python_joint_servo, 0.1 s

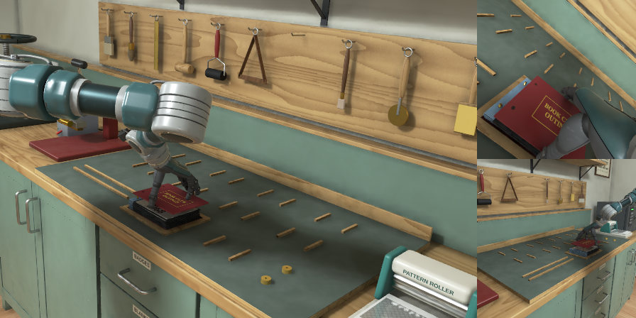R joints 82 90 -111 129 32 -56 86, 411 -345 78, 1 5 -100, 92 -40 -1, 96, tips 17 -11 123, 24 127 113, 4 122 122, -15 127 112, -27 76 109. Torso joints 710. Base. Camera -762 -842 612, 92 24 -31, 28 -96 6
arm.servo_j([1.432, 1.577, -1.935, 2.244, 0.552, -0.974, 1.495])
arm.gripper.move(0.096)
arm.move_thumb(0.017, -0.011, 0.123)
arm.move_index(0.024, 0.127, 0.113)
arm.move_middle(0.004, 0.122, 0.122)
arm.move_ring(-0.015, 0.127, 0.112)
arm.move_little(-0.027, 0.076, 0.109)
torso.move(0.710)
base.move(0.000, 0.000, 0.000)

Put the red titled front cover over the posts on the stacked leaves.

arm.servo_j([1.428, 1.576, -1.938, 2.241, 0.541, -0.963, 1.506])
arm.move_thumb(0.016, -0.007, 0.125)
arm.move_middle(0.004, 0.119, 0.124)
